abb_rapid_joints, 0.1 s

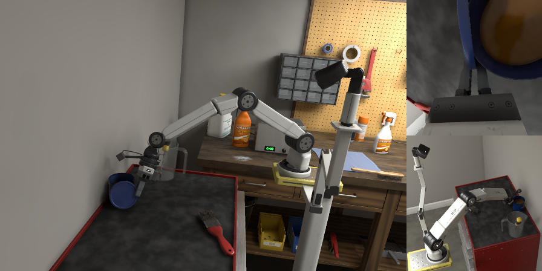R joints -24 54 67 30 40 -19, 682 322 51, 21 45 -87, 43 -84 -33, 9. Camera 399 1307 617, 7 -94 -32, -99 -11 8
MoveAbsJ [-24.1,53.6,67.0,30.3,40.0,-19.0], vmax, fine, tool0;
g_MoveTo 8.6;

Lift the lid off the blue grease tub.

MoveAbsJ [-24.6,53.1,67.1,30.2,40.3,-18.1], vmax, fine, tool0;
g_MoveTo 0.0;
